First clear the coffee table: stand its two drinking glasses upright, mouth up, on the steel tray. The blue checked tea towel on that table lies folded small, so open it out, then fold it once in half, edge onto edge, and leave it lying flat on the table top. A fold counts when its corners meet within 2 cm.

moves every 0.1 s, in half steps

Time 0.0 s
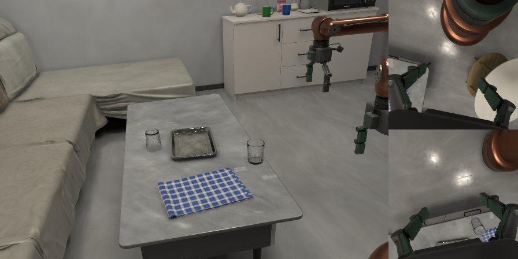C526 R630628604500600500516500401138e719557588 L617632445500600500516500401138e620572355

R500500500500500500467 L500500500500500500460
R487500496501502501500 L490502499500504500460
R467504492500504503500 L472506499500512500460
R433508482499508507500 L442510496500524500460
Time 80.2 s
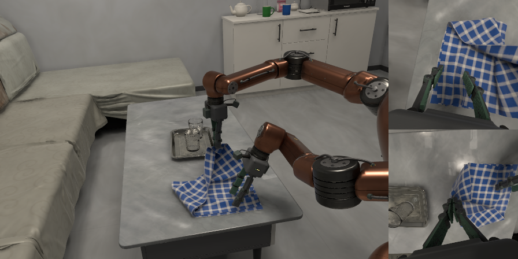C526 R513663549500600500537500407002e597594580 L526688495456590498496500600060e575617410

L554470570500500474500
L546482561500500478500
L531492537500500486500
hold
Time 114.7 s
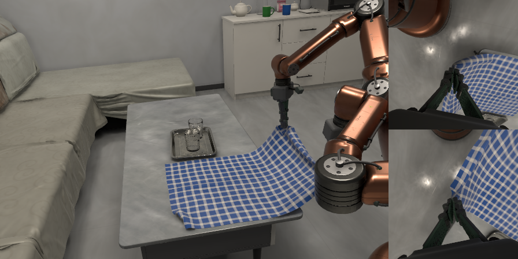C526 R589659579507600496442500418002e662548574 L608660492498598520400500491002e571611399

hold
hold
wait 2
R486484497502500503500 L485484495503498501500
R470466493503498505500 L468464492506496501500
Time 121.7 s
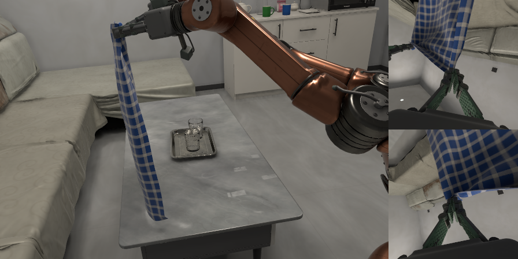C526 R438542548411540520478500403002e565572542 L452532460417518553446501416002e574570391

hold
hold
hold
hold
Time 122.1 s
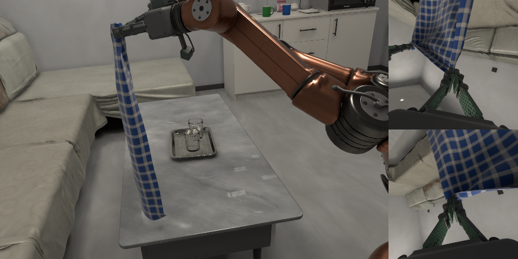C526 R438542548411540520478500403002e565572542 L452532460417518553446501416002e574570391

hold
hold
hold
hold
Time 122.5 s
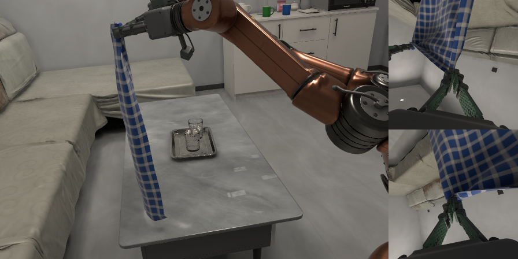C526 R438542548411540520478500403002e565572542 L452532460417518553446501416002e574570391

hold
hold
hold
hold
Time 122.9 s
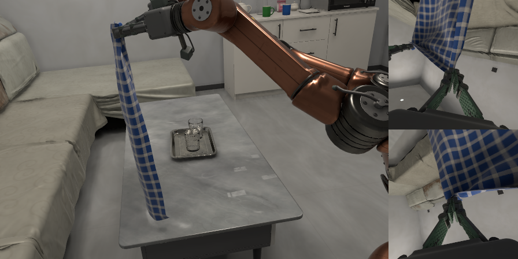C526 R438542548411540520478500403002e565572542 L452532460417518553446501416002e574570391

hold
hold
hold
hold
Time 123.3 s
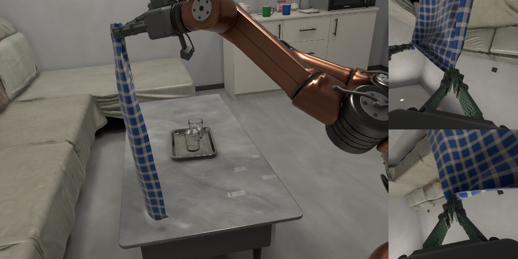C526 R438542548411540520478500403002e565572542 L452532460417518553446501416002e574570391

hold
hold
hold
hold
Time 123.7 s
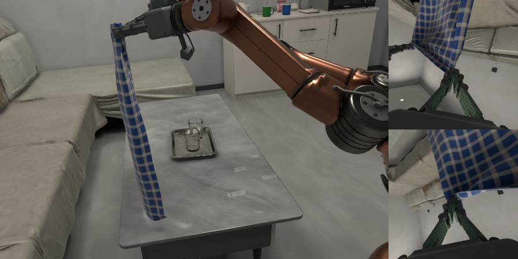C526 R438542548411540520478500403002e565572542 L452532460417518553446501416002e574570391

hold
hold
hold
hold
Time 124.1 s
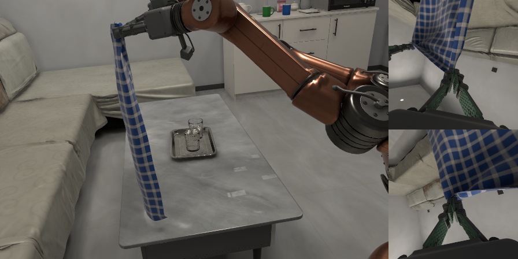C526 R438542548411540520478500403002e565572542 L452532460417518553446501416002e574570391

hold
hold
hold
hold
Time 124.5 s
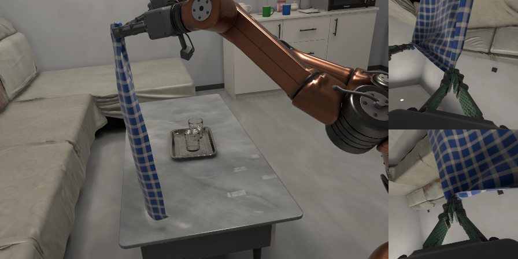C526 R438542548411540520478500403002e565572542 L452532460417518553446501416002e574570391

hold
hold
hold
R506502498 L506498498
R525522498501500497500 L525504503499502498500
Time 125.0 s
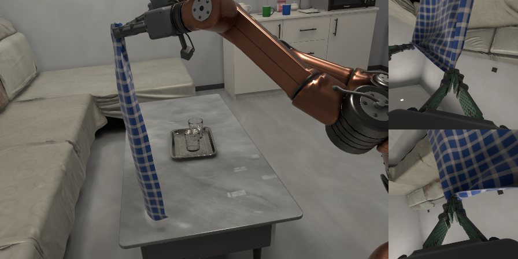C526 R438542548411540520478500403002e565573542 L453532460417518553446501416002e574570391

R553548501498502494500 L553514509496506493500
R596574512496504486500 L597532521492510488500
R634590523494506480500e588538624 L634550530490516485500e483550411
R658590534494506476500e606520627 L658566538486518483500
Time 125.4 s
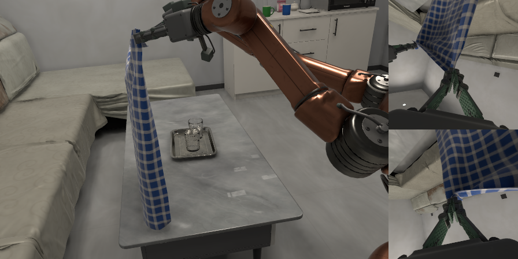C526 R453554550414546522475500403002e573580556 L468538464421524556442501418002e571576381

R666586540493508471500e620502615 L668578542484522479500
R662580545491508468500e619486595 L666588543480524477500
R658578545490510466500e614476576 L660596542478526474500
R650576541488510463500e608470561 L652600535475528473500
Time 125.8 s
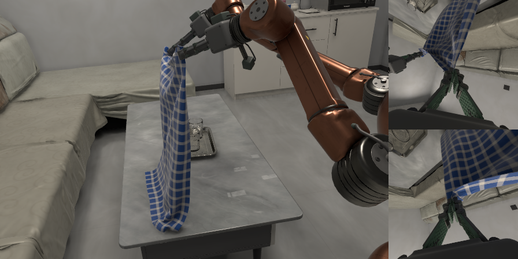C526 R479567558424560524470500405002e593579574 L494552471432539562433500426002e570584369

R643574534488512460500e601466546 L645602530473528472500
R636574529487512461500e591462534 L639602524471530474500
R631576525486512459500 L636606522471530474500
R627580523485512462500 L632608520469530475500
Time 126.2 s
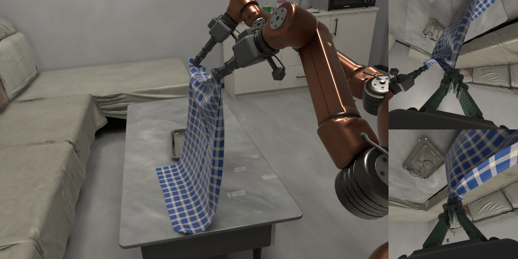C526 R498578562437574524465500406002e610573581 L514567474446555564423500436002e571587365

R625582520485512462500 L629608519470530476500
R623586518486512464500 L627610516470530479500
R621588517484512465500 L625610517471528481500
R618590517485510467500 L623612518469528482500
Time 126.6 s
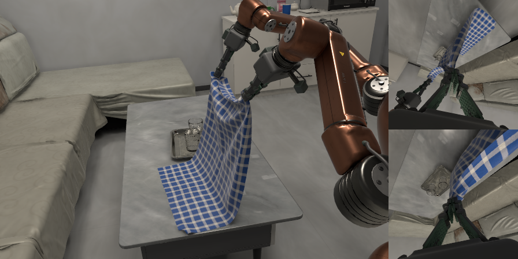C526 R520594566457588520458500409002e625567584 L537587478465572560413500450002e570591365

R618590517484510468500 L623612518470526483500
R618590517485510469500 L623612518469526485500
R618590517485512469500e581478496 L621610517470526486500
R613588517484510472500 L618608517471524488500
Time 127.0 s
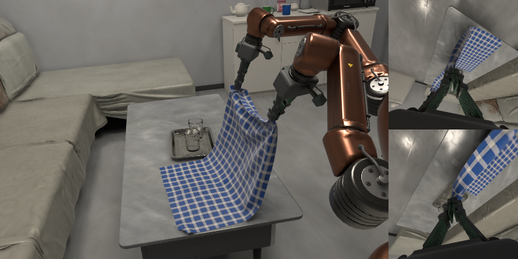C526 R539609568473595515453500412002e641562583 L556606481480584551407500463002e569595368

R609588518485510474500 L613604517474522489500
R602588518486508475500 L608602516476520492500
R598588515488508477500 L602600518478518492500
R594588516488508482500 L596596516480516494500e498520542
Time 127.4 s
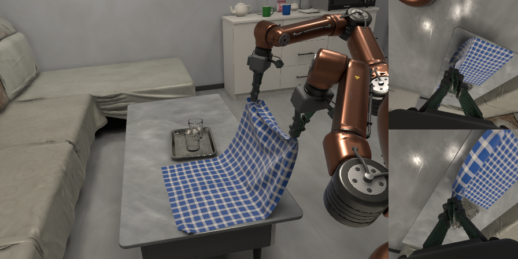C526 R556624571487599508449500414002e652559582 L574623484489591541404500474002e569599375

R589586516489508483500 L592592517481516493500
R585584517490506485500e546494490 L587588517482514495500
R582582516492504484500e538496489 L585588517485512495500
R579584516491504487500e534496490 L583588518486512497500
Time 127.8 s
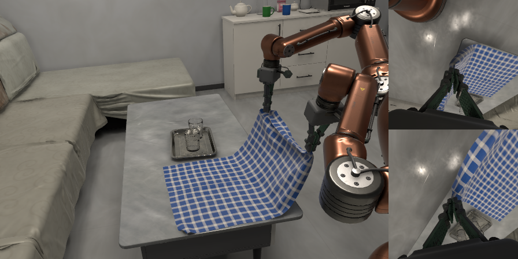C526 R570638574496600503446500416002e660557580 L588638487494595532402500481002e569603382

R579584516491506487500e531494489 L582586516486512497500
R579582516492506488500e527494490 L582586516486512497500
R579582516492506488500 L582584516486512497500
R571576514492504488500 L575580516487510499500
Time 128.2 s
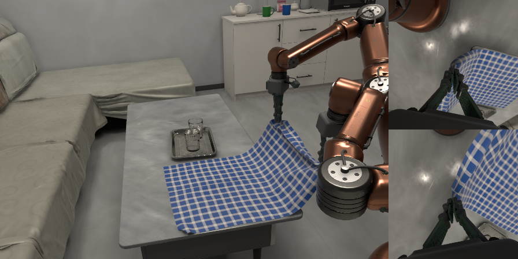C526 R583653577503600498444500417002e665556578 L602652489497597525401500488002e570608391

R563564512493504490500 L565568513490510499500
R541542509 L543544508493506500500
R524520504500502496500 L524522504
hold
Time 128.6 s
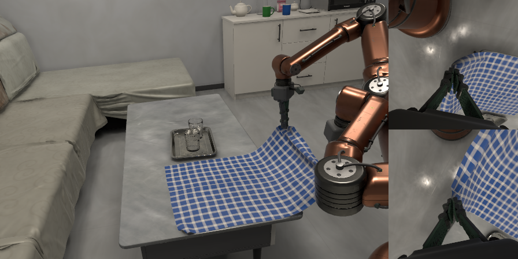C526 R589659578506600495442500418002e666555577 L608660491498598521400500491002e571611398

hold
hold
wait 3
R484486498501500502500 L483484496503500501500
R468470495503498505500 L467466493504498500500
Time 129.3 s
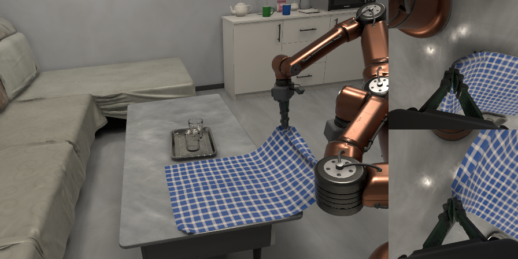C526 R589659578507600496442500418002e666555577 L608660491498598521400500491002e571611397

R439444490505498508500e485510510 L436440486510494501500
R418422484508496512500e475512514 L414420482513490501500
R400406481509496513500e463514517 L396402479516488502500
R390398478510494515500e453514519 L388392477517486504500
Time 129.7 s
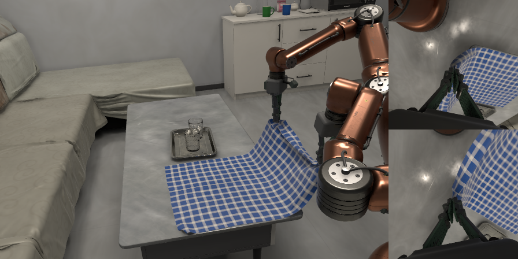C526 R577648576501600499444500417002e663557579 L596648488497596527401500486002e569607388

R386394478511494517500e443516518 L385388477517486504500
R386394478511494517500 L382386476517486504500
R386394478511494517500 L382386476519486504500
R385394477510494520500 L382386476520484506500
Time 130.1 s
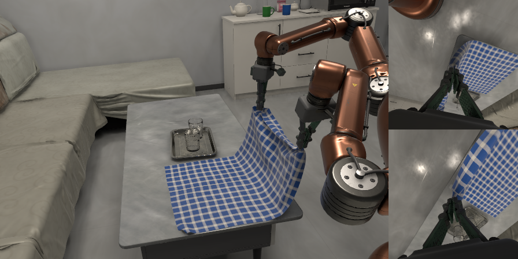C526 R559631573493600505447501415002e652559582 L577630485493593536402501479002e569601378

R387396476511492521500 L382386476522482508500
R387398476512492523500 L384388475523480509500
R389400476515490526500 L384388472525478510500
R388402475516490528500 L384388472528476510500
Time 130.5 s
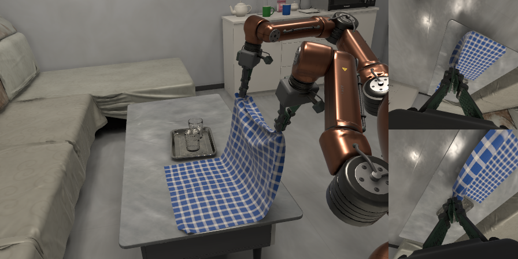C526 R540614569480597511451500413002e639562584 L557611481485587546405500469002e569595371

R392404472515490531500 L386386471531474511500
R392404472516490532500 L386386471531472515500
R392406472517488534500 L389388472532472517500
R392408472517488534500 L389390472531472518500
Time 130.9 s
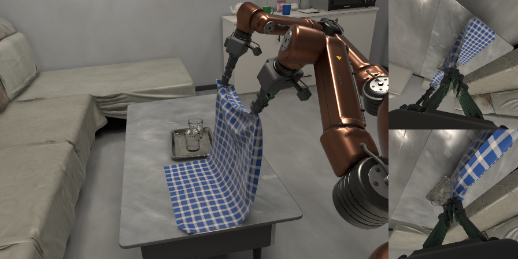C526 R524601565466592517455500411002e625567584 L541595477474579556410501457002e570592365

R394414469516488535500 L391392471531472518500
R397420466516488535500 L393398467529472519500
R400428460516488535500e427528483 L396404460527474520500
R407434453515490533500 L404412455527474520500
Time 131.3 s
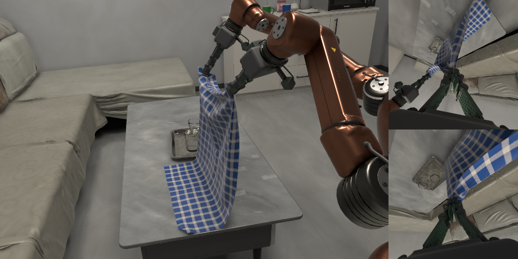C526 R505585559446581522462500408002e611573582 L520576471456563563418501442002e571590362

R422444438511492528500 L419424441524478518500
R442456425508494523500 L440440429519482514500e510502453
R466472425 L464460426511488510500
R487484432503496508500 L486476435
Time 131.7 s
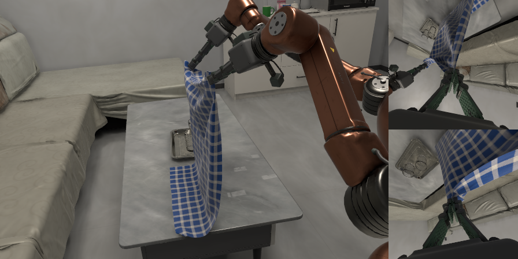C526 R493578548435572524466500406002e599577577 L509565461444552564425501434002e572590356

R498492456 L499488458
L502494477
hold
hold
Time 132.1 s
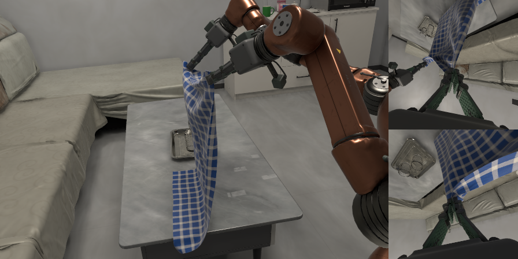C526 R493577543433571524466500406002e595578576 L508564455443551564426501433002e573590352

hold
hold
hold
hold
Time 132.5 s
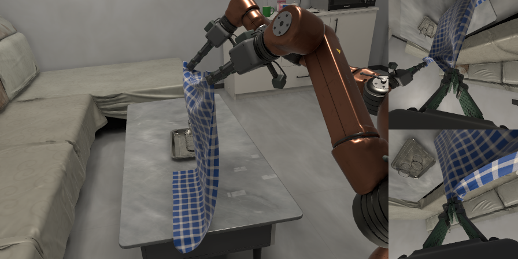C526 R493577543434571524467500406002e595578576 L508564455443551564426501433002e573590352

hold
hold
R502498499
hold
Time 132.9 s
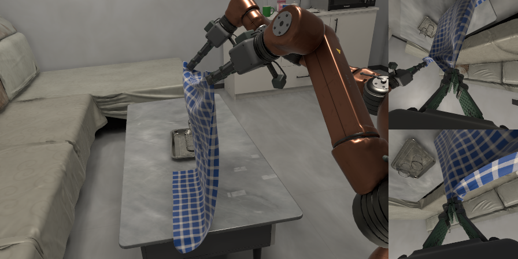C526 R493577543434571524467500406002e595578576 L508564455443551564426501433002e573590352

hold
hold
hold
hold
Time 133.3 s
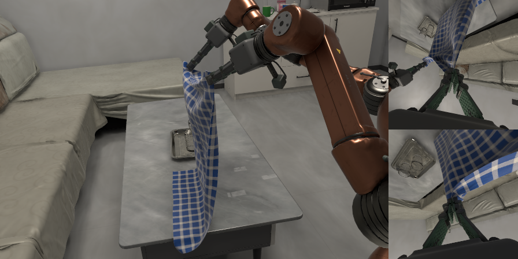C526 R493577543434571524467500406002e595578576 L508564455443551564426501433002e573590352

R500498522 L501500521
R499500543 L499502543
R499502572499500498500 L499506572497502499500
R502504587498500497500 L503508589496504498500
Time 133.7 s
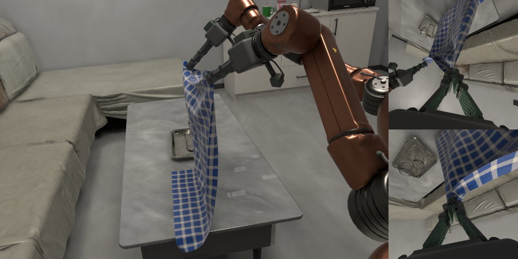C526 R493577548434571524466500406002e599577577 L508565461443551564425501433002e572590356

R522512593496504491500 L523522590492508495500
R547522587495506484500 L548538586487512492500
R578534569492508477500 L580558565481518486500
R600544547489510472500 L606574546476524482500
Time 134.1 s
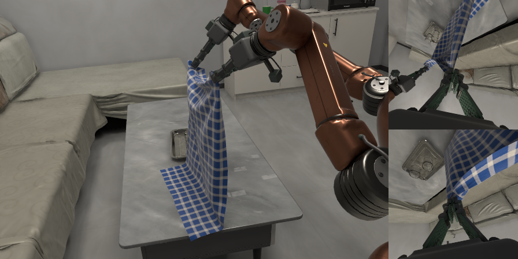C526 R498581563440576523464500407002e609574581 L514570475449558564421500438002e570588366

R615558530487512468500 L618586528473526480500
R618568521485512467500 L625594520471526481500
R621578517485510467500 L621600514472526482500e499512503
R619584514487510468500e588468507 L620604513473524484500
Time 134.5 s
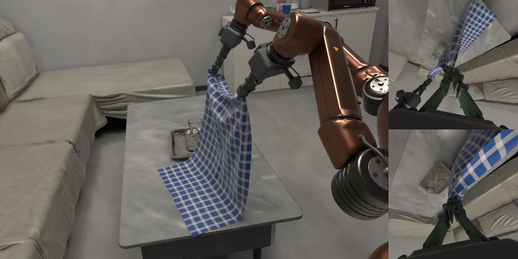C526 R517591567455587520458500409002e624568584 L533585480465572560413500450002e570590368

R617588512487510468500 L619608511473524484500
R616590511486510471500 L621606510472524487500
R615590512484510472500 L619608511472524487500
R613590513485510474500 L617606512474522489500
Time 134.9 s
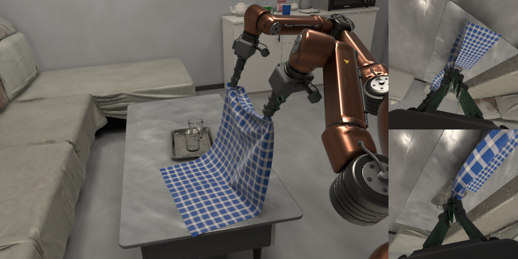C526 R536606569471595515453500412002e639563584 L553603481478582552408500462002e570594369

R609588513486508475500 L611604514475520490500
R602588515488508477500e567486490 L607600514476520492500
R597588514489508479500 L601598516478518492500
R592586514490508480500 L598594515480516494500
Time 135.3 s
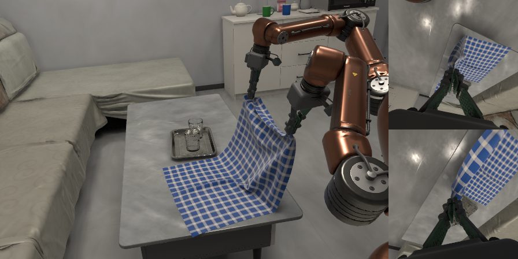C526 R553621572484598509449500414002e651560582 L571620484487590543404500472002e569598375

R588584515489506483500 L591592515482514495500
R584582515490506485500 L586588516482514495500
R581582514490506485500 L582586516485514495500
R579582516491506487500e537496491 L582584516485512495500
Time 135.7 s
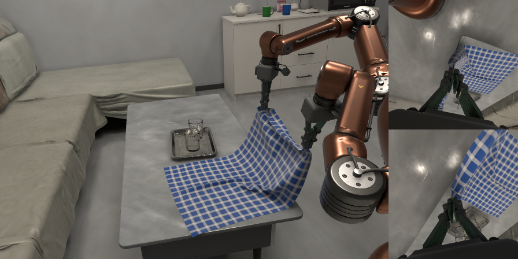C526 R567635574494600504446500416002e660557580 L585635487493594534402500480002e569603382

R578582514491504487500 L582584516486512497500
R578580514492504488500 L582584516486510497500
R576580515492504488500 L580584517486512497500
R575578516494506487500 L576582515487512499500
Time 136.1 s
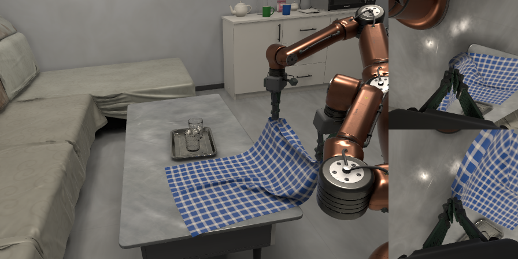C526 R580649577501600499444500417002e665557578 L598649490496596527401500486002e570607391

R564566514493504490500 L566570514489510498500
R551552510495504492500e508500497 L551556510490508499500
R532530505497502495500e507504500 L532534505
hold
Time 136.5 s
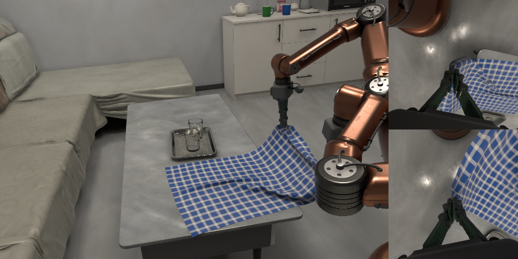C526 R589659579506600495442500418002e667556578 L608659492498598521400500491002e571611398

hold
hold
L502498499
hold
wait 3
